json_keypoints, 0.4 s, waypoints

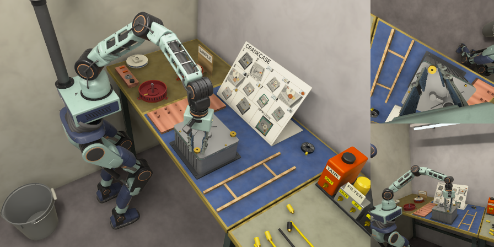R 224 -561 136, 0 0 -100, -68 73 0, 33. Base. Camera -249 -1235 1061, 38 61 -70, 85 -53 0
{"arm": {"points": [224.4, -561.2, 256.2, 242.3, -580.7, 136.2, 206.0, -541.8, 136.2]}, "base": [0.0, 0.0, 0.000]}

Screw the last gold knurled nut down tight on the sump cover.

{"arm": {"points": [224.3, -561.9, 255.8, 250.6, -559.9, 135.8, 197.6, -564.3, 135.9]}, "base": [-0.1, -0.2, 0.000]}
